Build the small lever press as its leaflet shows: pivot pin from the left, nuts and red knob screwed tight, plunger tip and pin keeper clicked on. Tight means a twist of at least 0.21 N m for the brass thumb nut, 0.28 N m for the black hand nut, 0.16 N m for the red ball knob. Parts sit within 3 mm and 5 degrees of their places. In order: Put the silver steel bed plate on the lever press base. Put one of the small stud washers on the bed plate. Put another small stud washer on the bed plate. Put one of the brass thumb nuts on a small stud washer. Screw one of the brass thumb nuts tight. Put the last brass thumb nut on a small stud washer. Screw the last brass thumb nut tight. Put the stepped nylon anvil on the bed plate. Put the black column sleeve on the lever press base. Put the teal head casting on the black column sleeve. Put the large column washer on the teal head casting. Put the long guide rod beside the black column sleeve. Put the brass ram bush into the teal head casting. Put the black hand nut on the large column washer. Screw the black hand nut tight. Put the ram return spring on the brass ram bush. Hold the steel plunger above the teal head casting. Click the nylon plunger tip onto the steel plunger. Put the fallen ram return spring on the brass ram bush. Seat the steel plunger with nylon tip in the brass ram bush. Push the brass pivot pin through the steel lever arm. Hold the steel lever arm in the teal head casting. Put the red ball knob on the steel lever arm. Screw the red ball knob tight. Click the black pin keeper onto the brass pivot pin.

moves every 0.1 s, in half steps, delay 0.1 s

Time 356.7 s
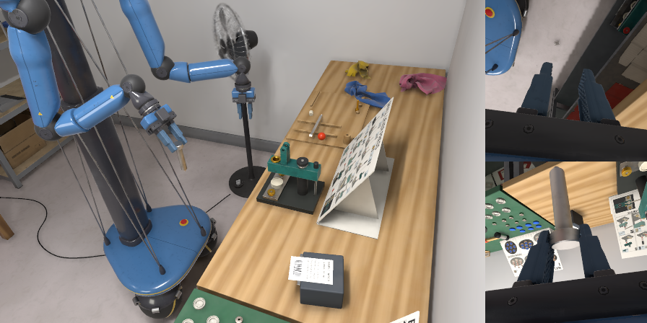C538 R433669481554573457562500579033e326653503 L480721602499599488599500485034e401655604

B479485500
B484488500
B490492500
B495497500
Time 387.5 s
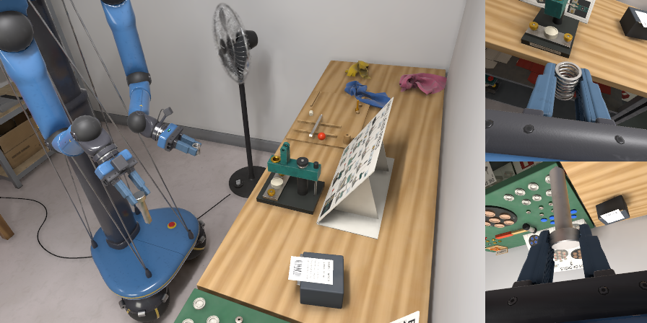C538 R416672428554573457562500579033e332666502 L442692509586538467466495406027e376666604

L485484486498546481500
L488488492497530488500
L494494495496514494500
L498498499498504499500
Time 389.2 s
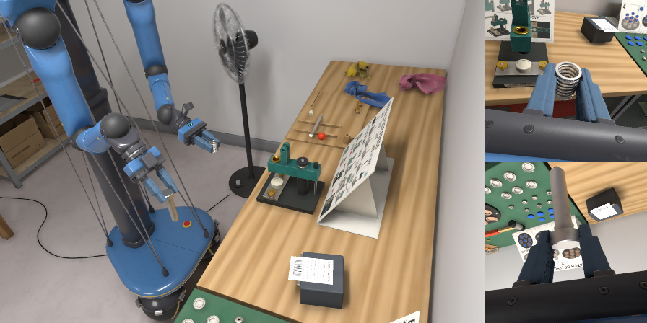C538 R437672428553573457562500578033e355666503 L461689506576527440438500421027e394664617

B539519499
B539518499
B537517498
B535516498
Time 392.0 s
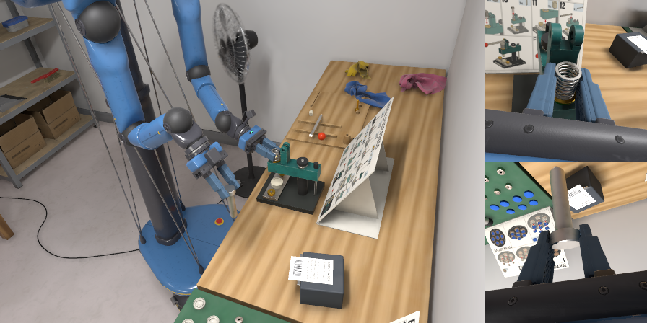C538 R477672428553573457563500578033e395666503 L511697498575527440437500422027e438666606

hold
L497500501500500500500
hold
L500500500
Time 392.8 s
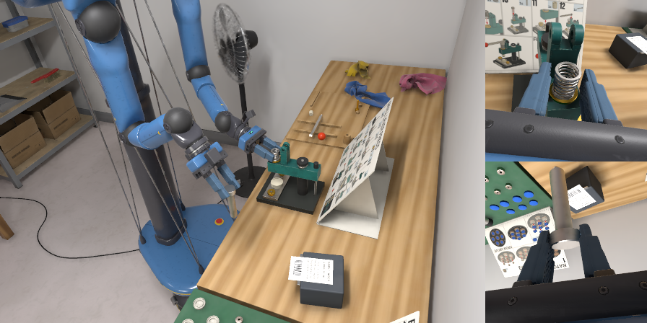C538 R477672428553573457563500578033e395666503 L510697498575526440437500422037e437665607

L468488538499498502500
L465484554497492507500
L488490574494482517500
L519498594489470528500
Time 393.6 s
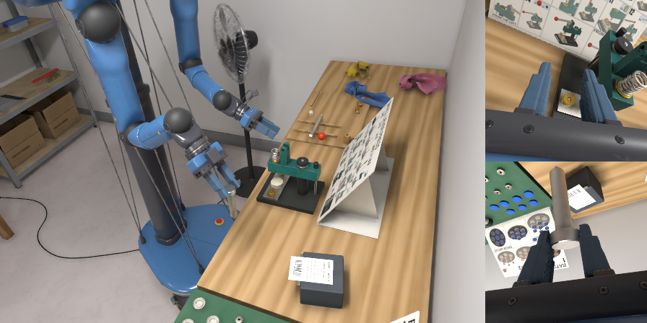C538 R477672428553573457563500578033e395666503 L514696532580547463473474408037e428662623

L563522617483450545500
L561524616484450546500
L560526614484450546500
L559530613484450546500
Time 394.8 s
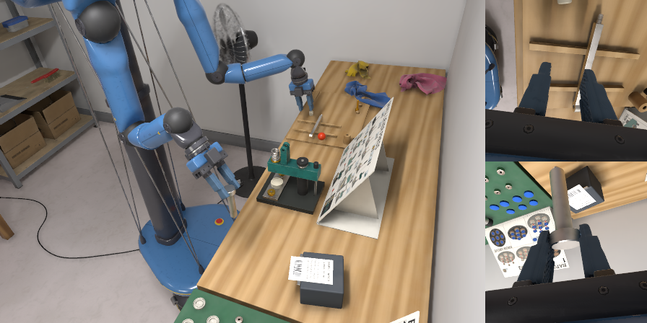C538 R477672428553573457563500578033e395666503 L550718605516599493591483462037e458664601

L533524569492468530500
L521514544496480518500
L510506520498490508500
hold
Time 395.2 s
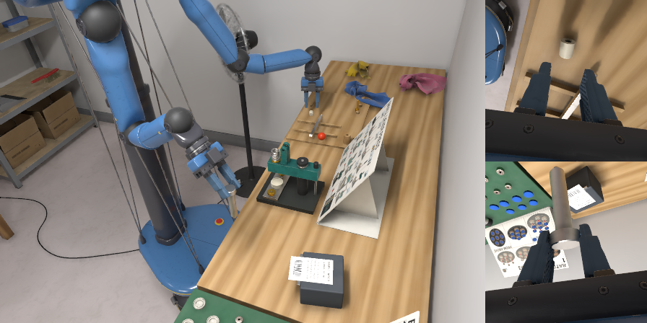C538 R477672429553573457563501578033e395666503 L557723618498599488599500483037e479656608

hold
hold
L499510502500500500495
L498520504
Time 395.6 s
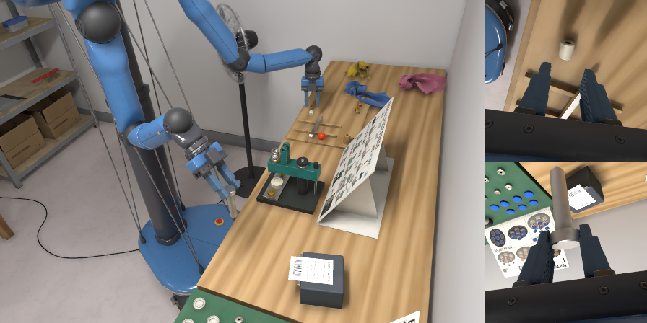C538 R477672428553573457563500578033e395666503 L557723618498599488599500484037e480656609

L496530505
L496538505
L496538503
L499532502
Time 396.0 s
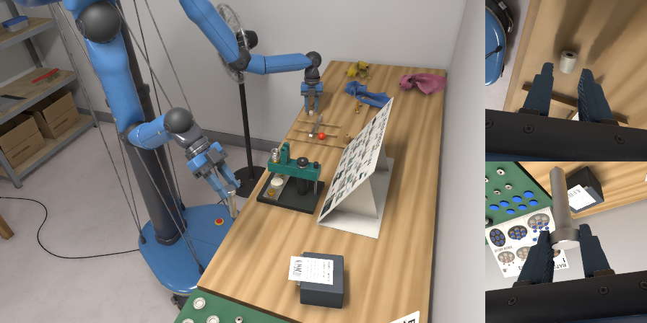C538 R477672428553573457563500578033e395666503 L556730619497599488599501484032e481655609

L500524500
L500514500
hold
hold
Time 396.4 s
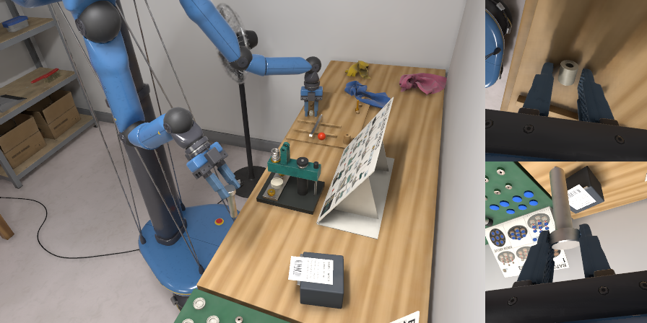C538 R477672428553573457563500578033e395666503 L556735619498599488599500484032e482655610

hold
hold
hold
L500500500500500500468
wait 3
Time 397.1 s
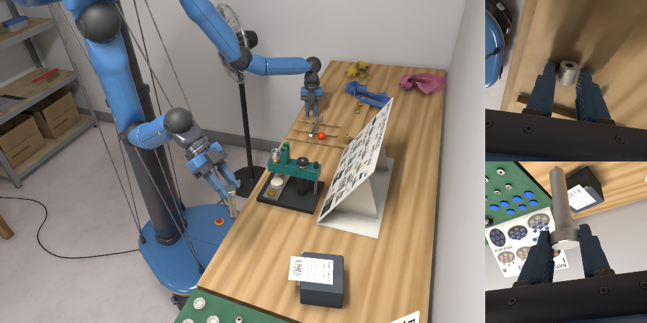C538 R477672428553573457563500578033e395666503 L556735619498599488599500484020e482655610

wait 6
L497498501
hold
hold
hold
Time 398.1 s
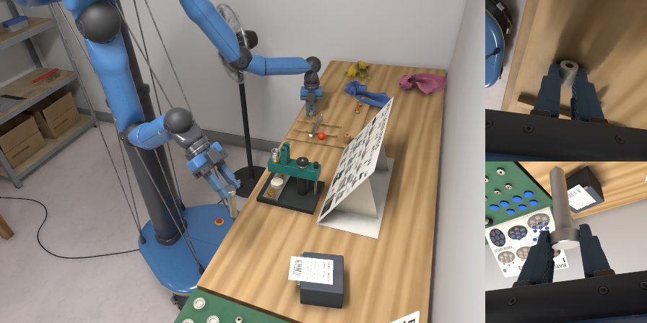C538 R477672428553573457563500578033e395666503 L556735619498599488599500484018e482655610

R507492517500496500500 L500488500
R517486535500492500500 L499474497501498498500
R530476561500488500500 L494462490504486500500
R541468584500482500500 L485456480511474501500
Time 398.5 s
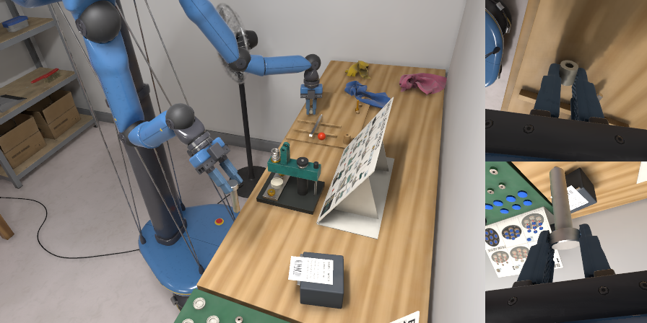C538 R479670434554573459560501580033e394666503 L556731618499599489599500486018e481656609

R548468599498478499500 L476460466521458503500
R553472606499478497500 L467470453526444506500
R556476609501476498500 L462476446528436507500
R556478609500474500500 L461478443528434507500
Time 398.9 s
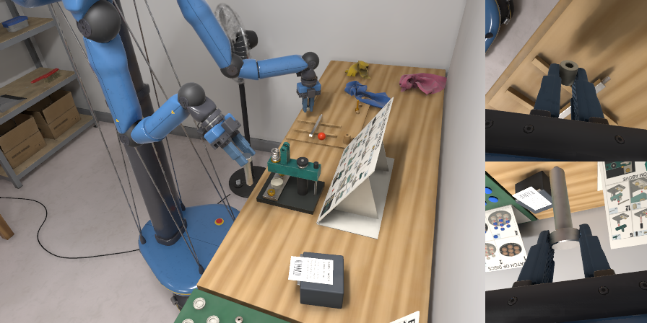C538 R490664456560573467547501588033e394666503 L550723610497600504598502522018e473659603

R555482611500476500500 L462478441522432504500
R556486614501476498500 L461478439516430499500
R554488613501476498500 L462478437510428494500
R551490607500476500500 L462476432499428493500
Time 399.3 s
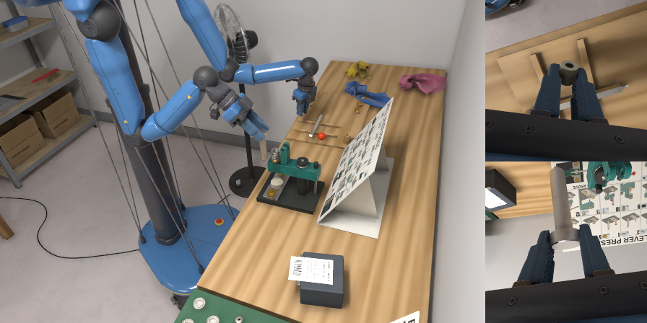C538 R502661481565572479530501595033e399666502 L542718596490598516573496568018e469661597

R542502587500480500500 L459478429487428496500
R533514565501484498500 L461478425478430500500
R519520538 L461478424468436507500
R506522516502496501500 L460476423459442511500
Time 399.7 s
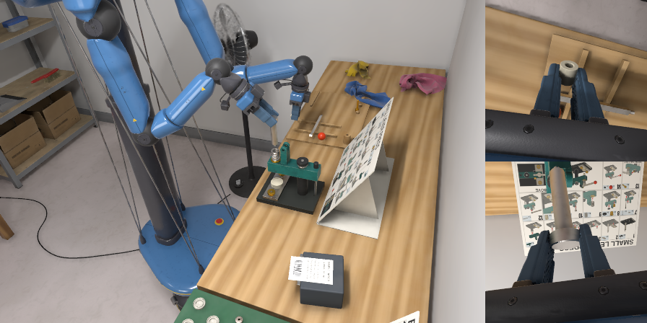C538 R511662498568572487517501599033e405665503 L533713580487599499528504596018e464662596

L460476423453448519500
R498502499 L463474424449454527500
L463474429449460536500
L463474433454464544500
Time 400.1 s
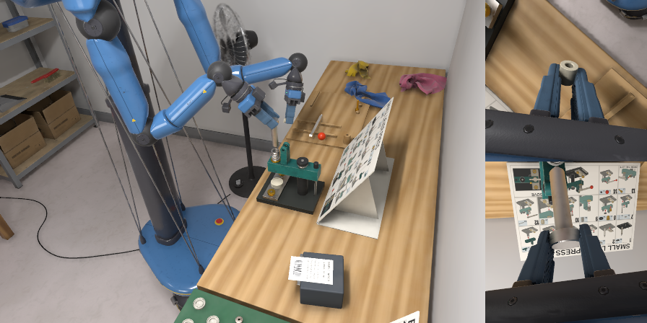C538 R511665499568573489516501599033e404665503 L525708563479589460488538592018e459664598

L465474439461466552500
L468474442465466559500
L470474443469464560500
L471476441471462559500
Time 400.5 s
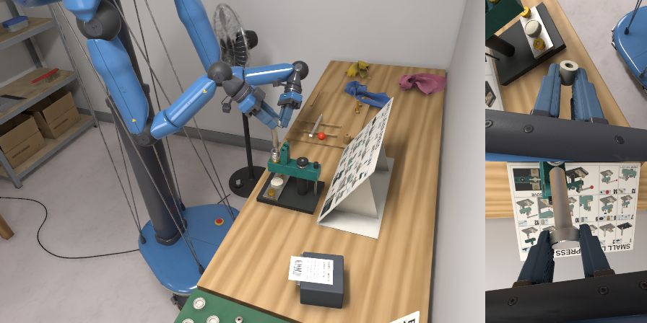C538 R511665499568573489516501599033e404665503 L517702549463561430447548570018e460663599

L472476440475460557500
L473476440476456555500
L476480439479448552500
L476482439482444547500
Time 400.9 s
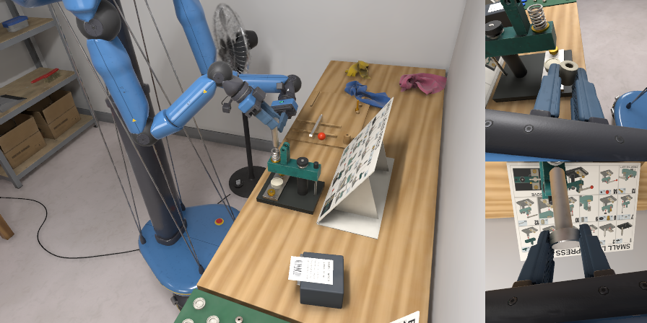C538 R511665499568573489516501599033e404665503 L512697536468530410413528540018e454665599

L478482440483444539500
L483484447484446532500
L490488462488456521500
L493492477493470510500
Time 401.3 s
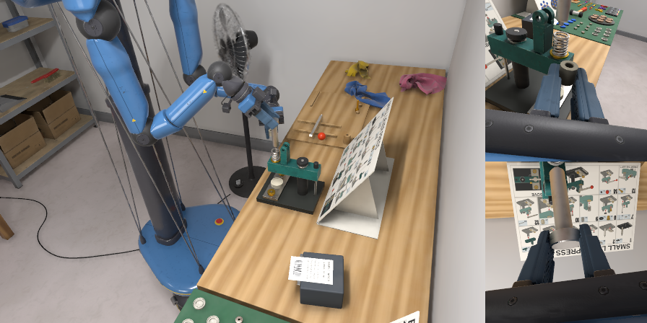C538 R511665499568573489516501599033e404665503 L507694523500515401400503501018e435666602

L498496490496484505500
hold
hold
hold
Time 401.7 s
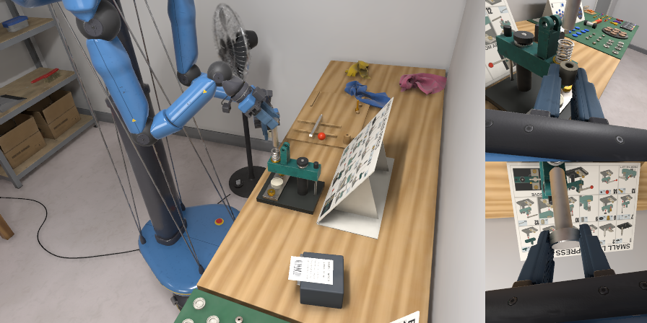C538 R511665499568573489516501599033e404665503 L507693521509512401400499490018e428665605

R499502502501500503500 L500500500
R499506502503500504500
R500512500503500504500
R498516499
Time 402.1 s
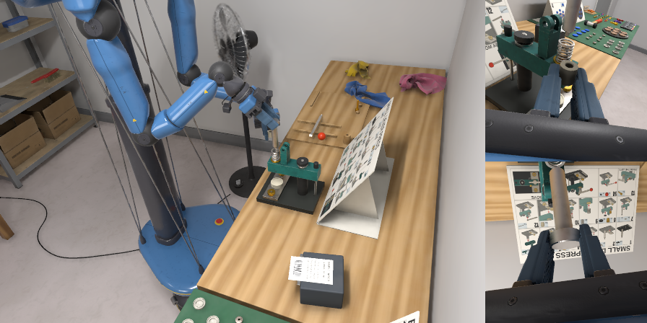C538 R511666499566574489516500599033e405665503 L507693521510512401400499490018e428665605

R498514499
R500510500
hold
R497500501
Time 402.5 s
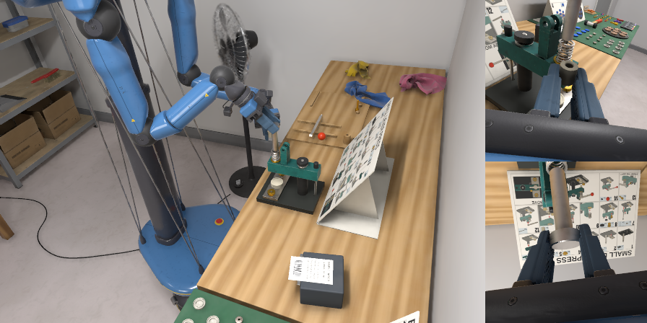C538 R511670499566575490516500599033e403665503 L507693521510512401400499490018e428665605

hold
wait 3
R500496500
hold
hold
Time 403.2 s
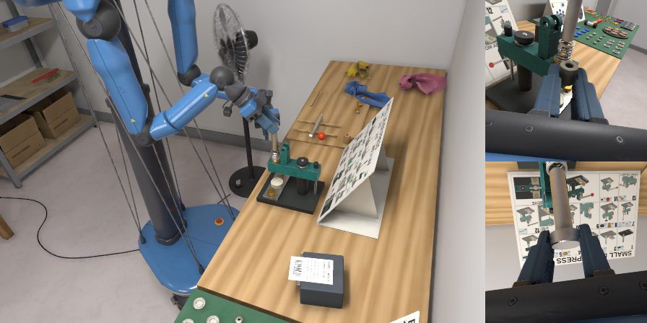C538 R511670499566575490516500599033e403665503 L507693521510512401400499490018e428665605

hold
R497500501
R497502501
R499506502
R500508500
